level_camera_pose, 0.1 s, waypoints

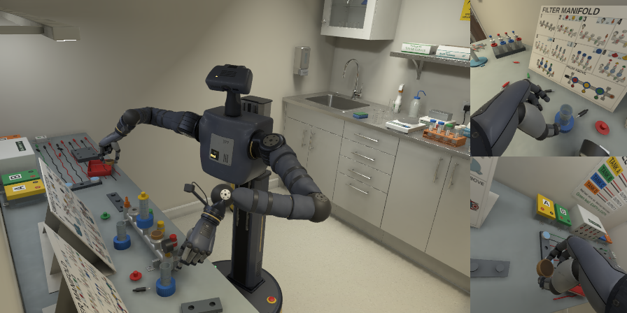R -531 654 1510, -1 100 -1, -99 -1 -16, 21, tips 15 21 124, 15 69 125, 6 45 63, -10 42 56, -22 42 51. L -133 679 871, -55 84 -1, -1 0 100, 32, tips 15 -15 124, 15 -79 126, 7 -43 74, -10 -40 66, -21 -39 59. Base. Camera 793, 1 38 93, 100 -4 0
R367663628499600499401499484021t500500500i500500500m500500500r500500500l500500500 L467670468445584499499500600032t500500500i500500500m500500500r500500500l500500500 B500500500

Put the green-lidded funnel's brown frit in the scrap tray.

R354664649499600500400499494005t501513497i502488497m500499501
